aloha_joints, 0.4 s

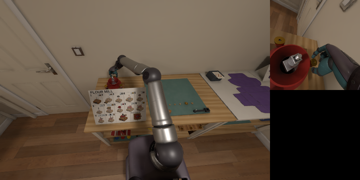R joints -5 65 35 43 -8 48 -43, 722 304 158, 0 -1 -100, 49 87 0, 17, tips 6 24 124, 24 67 126, 7 45 70, -10 42 62, -21 41 56. Torso joints 727. Base. Camera 21 149 759, 65 -5 -76, -8 -100 0
[-0.093, 1.140, 0.619, 0.754, -0.145, 0.839, -0.748, 0.17, 0.006, 0.024, 0.124, 0.024, 0.067, 0.126, 0.007, 0.045, 0.070, -0.010, 0.042, 0.062, -0.021, 0.041, 0.056, 0.727, 0.000, 0.000, 0.000]

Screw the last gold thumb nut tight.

[-0.094, 1.140, 0.619, 0.754, -0.145, 0.840, -0.748, 0.00, 0.008, 0.042, 0.123, 0.025, 0.049, 0.123, 0.007, 0.045, 0.069, -0.010, 0.042, 0.062, -0.021, 0.041, 0.056, 0.727, 0.000, 0.000, 0.000]
